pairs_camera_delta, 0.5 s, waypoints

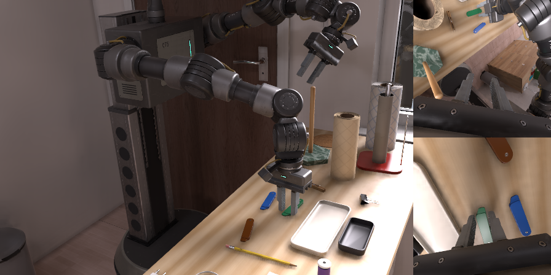R 219 189 1076, 6 92 39, -75 -21 62, 26. L 300 -185 1209, -54 84 8, -79 -46 -41, 34. Camera 1409, -7 -92 -39

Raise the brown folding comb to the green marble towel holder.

R: position x=-76 y=-26 z=-75 rotation rx=-6.7 ry=-13.8 rz=-5.5 grip=+5 | L: position x=+0 y=+0 z=+0
